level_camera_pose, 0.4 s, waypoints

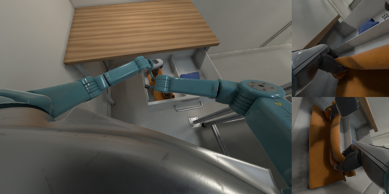R 140 555 265, 14 96 -23, 51 13 85, 2, tips 13 32 126, 21 49 125, 4 50 125. L 90 560 454, 16 97 19, -70 25 -67, 2, tips 18 -35 126, 20 -54 126, 5 -52 125. Base. Camera 1284, 0 91 40, 100 0 0
R535639316514596477551513585002t500500500i500500500m500500500 L522640363516597519430525433002t500500500i500500500m500500500 B500500500

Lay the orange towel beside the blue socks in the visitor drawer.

R540644317514596477550513585000t505534486i497482491m501491495 L526644364516597520430526434000t501468486i499519492m500509496
